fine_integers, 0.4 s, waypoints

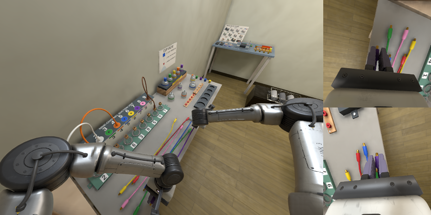R 496 -413 59, 31 -44 -84, -90 -44 -10, 12. L 273 -19 59, -22 50 -84, 83 54 11, 12. Base. Camera 232 -34 612, 62 -30 -73, -43 -90 0
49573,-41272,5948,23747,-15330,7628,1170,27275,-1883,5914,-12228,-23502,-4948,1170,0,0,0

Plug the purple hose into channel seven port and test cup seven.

49625,-41806,10082,25768,-18754,3298,10,27951,-3579,10128,-12453,-28076,-3575,0,3,-5,-2
